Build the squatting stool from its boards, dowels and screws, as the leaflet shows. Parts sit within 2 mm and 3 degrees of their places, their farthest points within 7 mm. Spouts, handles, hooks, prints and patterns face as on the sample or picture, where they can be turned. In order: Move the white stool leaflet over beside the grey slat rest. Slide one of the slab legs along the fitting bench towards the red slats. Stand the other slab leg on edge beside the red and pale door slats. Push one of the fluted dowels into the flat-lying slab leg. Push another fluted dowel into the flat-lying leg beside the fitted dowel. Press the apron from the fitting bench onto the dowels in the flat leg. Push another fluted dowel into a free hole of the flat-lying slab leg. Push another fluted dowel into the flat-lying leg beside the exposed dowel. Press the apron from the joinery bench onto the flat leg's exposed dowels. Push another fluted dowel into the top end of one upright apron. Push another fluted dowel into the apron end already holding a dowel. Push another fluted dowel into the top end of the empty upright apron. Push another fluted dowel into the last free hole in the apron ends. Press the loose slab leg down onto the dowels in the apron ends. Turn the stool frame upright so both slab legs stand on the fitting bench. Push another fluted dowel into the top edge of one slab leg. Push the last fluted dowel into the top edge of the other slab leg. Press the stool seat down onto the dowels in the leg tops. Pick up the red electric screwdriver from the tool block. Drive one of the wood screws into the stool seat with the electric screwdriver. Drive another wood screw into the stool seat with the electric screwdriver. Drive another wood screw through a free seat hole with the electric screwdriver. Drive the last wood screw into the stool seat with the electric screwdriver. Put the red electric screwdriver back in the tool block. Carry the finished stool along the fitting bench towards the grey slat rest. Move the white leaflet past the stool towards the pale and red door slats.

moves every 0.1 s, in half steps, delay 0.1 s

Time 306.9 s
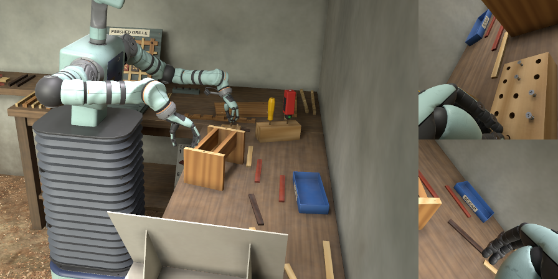C524 R482659599501600500600499500044t513511604i517567606m504568605e386611583 L529704763501600498435502576000t513469604i518459605m503454605e453667819

L489442467499502502500
L481444436497504500500
L476452418500506500500e532496469
L474458411500508500500t499496499i499501499m500503498e534500461
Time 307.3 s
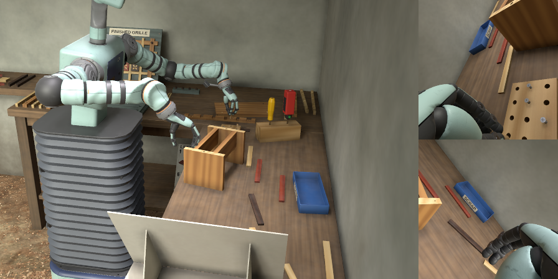C524 R482659599501600500600499500044t513511604i517567606m504568605e386611583 L528692756501600498437502577000t513469604i518459605m503454605e457662819

L475460410498508499500i499502499e537498458
L474460411497508500500
L474460411497508500500i500501500m501503499
L474460411498508499500
